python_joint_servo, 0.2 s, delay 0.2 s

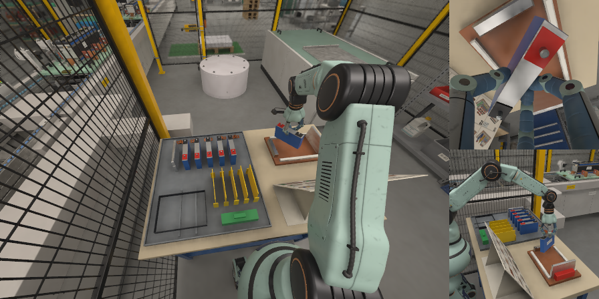R joints 17 39 77 -12 57 45, 568 -221 165, 0 -20 -98, 56 -81 16, 17, tips 0 -28 147, 7 9 142, -7 9 142. Torso joints 319. Base. Camera 45 200 705, 63 -9 -77, -14 -99 0
arm.servo_j([0.294, 0.680, 1.351, -0.202, 0.990, 0.789])
arm.gripper.move(0.017)
arm.move_thumb(0.000, -0.028, 0.147)
arm.move_index(0.007, 0.009, 0.142)
arm.move_middle(-0.007, 0.009, 0.142)
torso.move(0.319)
base.move(0.000, 0.000, 0.000)

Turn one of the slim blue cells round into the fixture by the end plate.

arm.servo_j([0.406, 0.764, 1.255, -0.249, 0.963, 1.252])
arm.gripper.move(0.003)
arm.move_thumb(0.000, 0.010, 0.124)
arm.move_index(0.004, -0.016, 0.132)
arm.move_middle(-0.003, -0.016, 0.132)
